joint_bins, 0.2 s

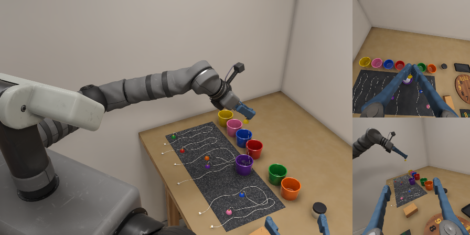R joints -38 31 40 123 134 -55 128, 401 -391 208, 83 56 -7, 56 -83 -6, 124. L joints 80 5 -72 72 -145 74 6, 703 -152 271, 53 -45 -72, -64 -76 0, 0. Camera -207 -417 966, 68 41 -61, 49 -87 -4

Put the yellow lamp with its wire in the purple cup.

128 128 128 128 128 128 128 255 126 127 127 124 130 127 126 0
